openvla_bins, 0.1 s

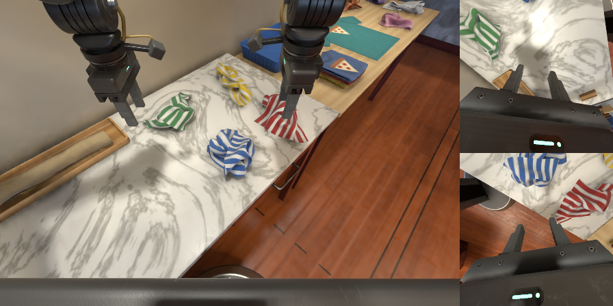R 129 -113 487, 0 59 81, 1 -81 59, 51. L -213 -94 473, 0 58 81, -1 81 -58, 51. Base. Head 0 54. Camera 1393, 0 -58 -81

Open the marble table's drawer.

128 128 128 128 128 128 118 128 128 128 128 128 128 118 128 128 125 128 128
